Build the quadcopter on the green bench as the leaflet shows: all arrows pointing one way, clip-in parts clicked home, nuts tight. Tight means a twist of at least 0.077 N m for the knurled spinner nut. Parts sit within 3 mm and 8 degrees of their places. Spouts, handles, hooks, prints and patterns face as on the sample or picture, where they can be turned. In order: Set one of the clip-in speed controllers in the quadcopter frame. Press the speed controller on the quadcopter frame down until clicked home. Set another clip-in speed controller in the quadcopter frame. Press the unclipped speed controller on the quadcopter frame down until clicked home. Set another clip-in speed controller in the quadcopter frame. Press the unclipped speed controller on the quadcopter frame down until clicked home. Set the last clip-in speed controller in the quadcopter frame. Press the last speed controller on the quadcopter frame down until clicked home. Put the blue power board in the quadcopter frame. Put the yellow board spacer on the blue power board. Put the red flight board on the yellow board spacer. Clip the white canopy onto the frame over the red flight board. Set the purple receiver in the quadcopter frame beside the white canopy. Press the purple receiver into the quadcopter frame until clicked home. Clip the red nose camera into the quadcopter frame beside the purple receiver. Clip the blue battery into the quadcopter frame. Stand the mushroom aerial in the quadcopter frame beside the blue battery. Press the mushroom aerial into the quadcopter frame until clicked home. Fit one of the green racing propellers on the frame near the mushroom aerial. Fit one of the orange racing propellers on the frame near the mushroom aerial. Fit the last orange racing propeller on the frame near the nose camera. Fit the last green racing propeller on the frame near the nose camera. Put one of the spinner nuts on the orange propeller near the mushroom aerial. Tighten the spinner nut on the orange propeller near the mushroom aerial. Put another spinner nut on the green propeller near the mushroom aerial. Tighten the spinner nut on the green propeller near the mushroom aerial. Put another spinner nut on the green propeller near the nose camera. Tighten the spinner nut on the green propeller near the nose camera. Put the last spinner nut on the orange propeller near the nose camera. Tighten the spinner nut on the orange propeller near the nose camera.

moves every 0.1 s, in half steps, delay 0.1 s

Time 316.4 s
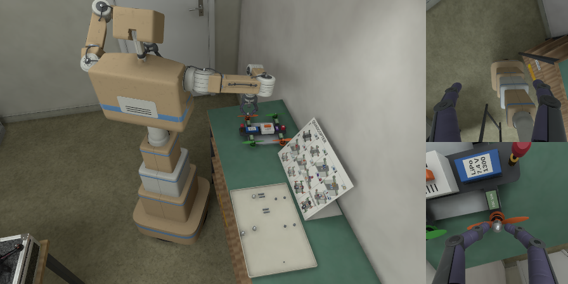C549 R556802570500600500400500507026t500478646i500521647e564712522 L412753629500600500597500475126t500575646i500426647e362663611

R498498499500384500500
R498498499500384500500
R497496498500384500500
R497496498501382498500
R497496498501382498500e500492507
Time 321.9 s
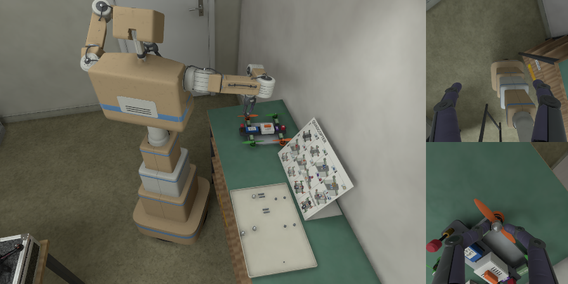C549 R556802570500600500555500584025t500479646i500521646e564714521 L412753629500600500597500475126t500575646i500426647e362663611

R497496498500384500500
R498496499500384500500
R498498499500384500500
R497498498500386500500
R497496498500384500500
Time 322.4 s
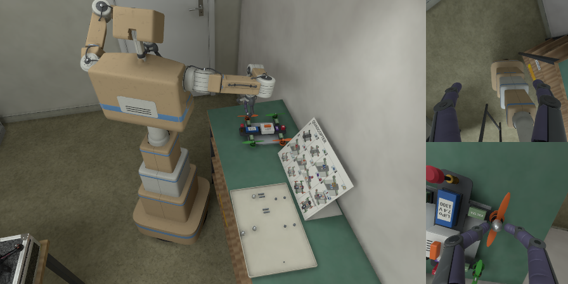C549 R556802570499600500455500589025t500479646i500521646e564713522 L412753629500600500597500475126t500575646i500426647e362663611

R497496498501384498500
R497496498501384498500e501490505
R497496498500384500500
R498496499498384499500
R498496499500386500500
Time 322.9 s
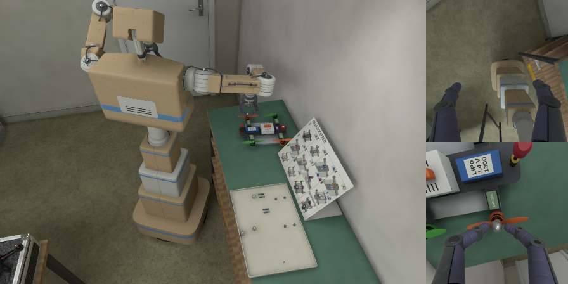C549 R556802570500600500400500505025t500479646i500521646e564712522 L412753629500600500597500475126t500575646i500426647e362663611

R498496499500384500500
R497496498500382500500
R497498498500384500500
R497498498500386500500
R498496499501384498500
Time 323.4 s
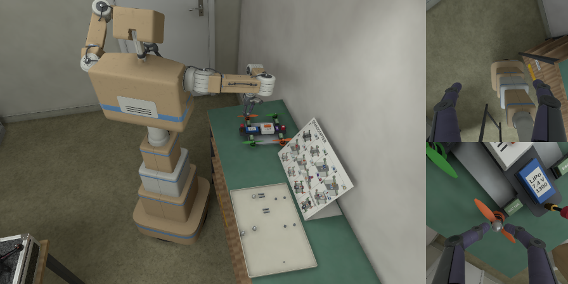C549 R556802570500600500445499416025t500479646i500521646e564712523 L412753629500600500597500475126t500575646i500426647e362663611

R498496499501382498500
R498498499500386500500
R497498498500386500500
R497498498500386500500
R498498496500384500500e500492507
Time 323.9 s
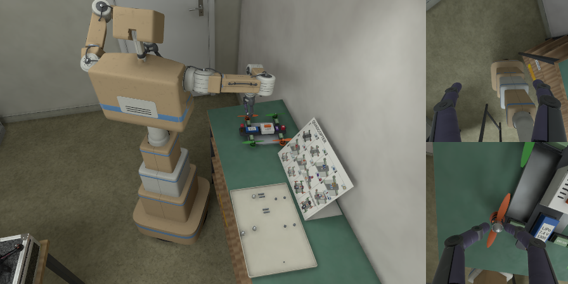C549 R556802571500600500545500411025t500479646i500521646e564711523 L412753629500600500597500475126t500575646i500426647e362663611

R498498499500384500500t500504500i500496500
R498496499500384500500
R497498498500390500500t500504500i500496500
R497496498500430500500t500504500i500496500
R498496496500474500500t500504500i500496500
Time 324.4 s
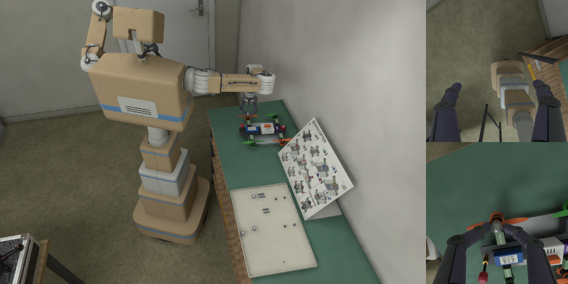C549 R556803570500600500600500493018t500482646i500517646e564710523 L412753629500600500597500475126t500575646i500426647e362663611

Rt500501499i500497499
Rt500506497i500490496
R498498499500508500500t500511495i500483492
R498496499500544500500t500515494i500479490
R497496498500582500500
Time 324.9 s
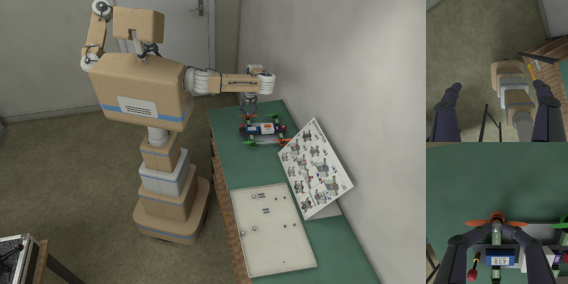C549 R556803570500600500600500503014t500484645i500515646e564710523 L412753629500600500597500475126t500575646i500426647e362663611

R497496498500600500500i500480491
R497496498500604500500
R497496498500606500500i500479491
R498494499501606498500
R497494498501604498500
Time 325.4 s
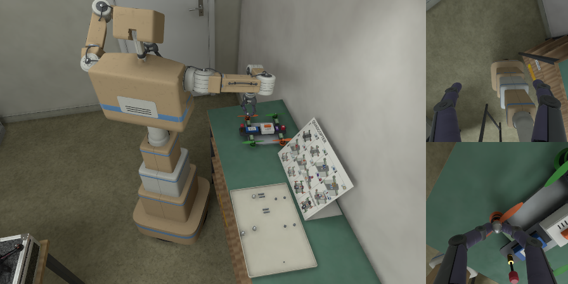C549 R556803570499600500568500427013t500485645i500515646e564711523 L412753629500600500597500475126t500575646i500426647e362663611

R497496498500604500500
R498496499500586500500
R498496499500570500500
R497496498500560500500
R497494498500560500500e499498509
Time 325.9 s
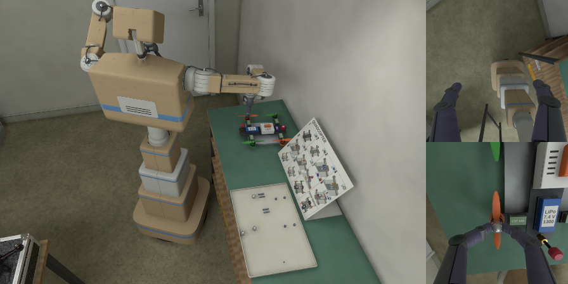C549 R556803570500600500493500400013t500485645i500515646e564712522 L412753629500600500597500475126t500575646i500426647e362663611

R498496499500558500500
R497496501501556498500
R497494498501558498500
R498496499500560500500
R498496499500556500500
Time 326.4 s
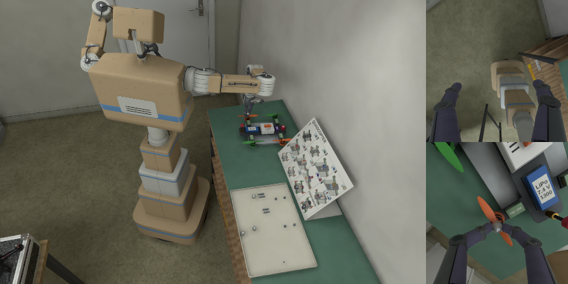C549 R556803570500600500443500418013t500485645i500514646e564712522 L412753629500600500597500475126t500575646i500426647e362663611

R498494499500556500500
R498496499500558500500
R498496499500558500500
R498494499501558498500
R497496501501558498500
